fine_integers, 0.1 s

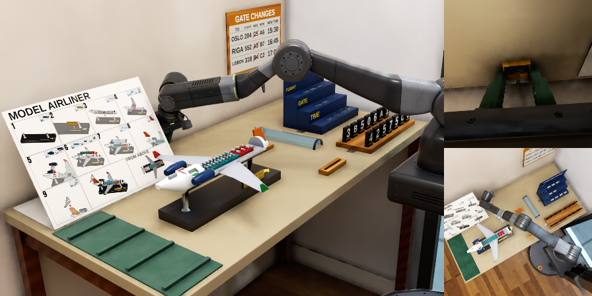R 834 344 16, 37 0 -93, 0 100 -1, 33. Base. Camera -342 1382 596, 62 -70 -36, -76 -65 -4
83447,34363,1626,-55,27595,-66,3321,0,0,0

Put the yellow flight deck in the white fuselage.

83161,34339,2502,-288,27584,17,2348,-3,6,0
